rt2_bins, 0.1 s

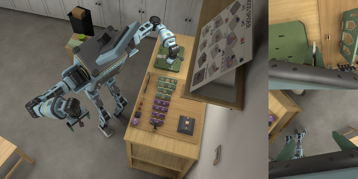R 355 -431 386, 0 0 -100, 0 -100 0, 110. L 315 504 104, 0 -1 -100, 14 -99 1, 5. Base. Camera 1019 -601 1634, -41 38 -83, 69 72 -1

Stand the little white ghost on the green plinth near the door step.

0 128 128 128 128 128 128 0 124 133 128 129 129 114 255 128 128 128
